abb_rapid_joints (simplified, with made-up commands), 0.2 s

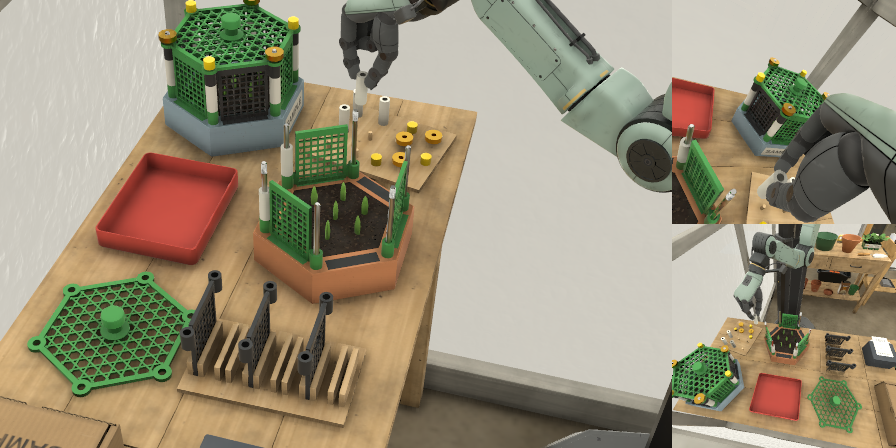R joints 67 11 108 2 -78 7, 330 -515 221, 11 -3 -99, 31 -95 6, 3, tips 19 39 148, 22 69 150, 8 54 76, -14 51 68. Torso joints 785. Camera 939 583 1038, -35 -66 -67, -90 44 3
MoveAbsJ [67.2,11.0,108.0,1.5,-78.2,6.7], v10, fine, tool0;
g_MoveTo 3.3;
Set_thumb [19.1,39.3,148.4];
Set_index [21.7,69.5,149.9];
Set_middle [8.4,53.8,75.8];
Set_ring [-13.5,50.6,67.7];
Set_torso [785.2];

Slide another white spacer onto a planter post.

MoveAbsJ [63.7,10.8,113.0,0.2,-83.2,9.4], v300, fine, tool0;
g_MoveTo 0.4;
Set_thumb [21.2,52.7,144.6];
Set_index [23.5,57.8,145.9];
Set_middle [8.4,53.4,76.3];
Set_ring [-13.5,50.7,67.5];
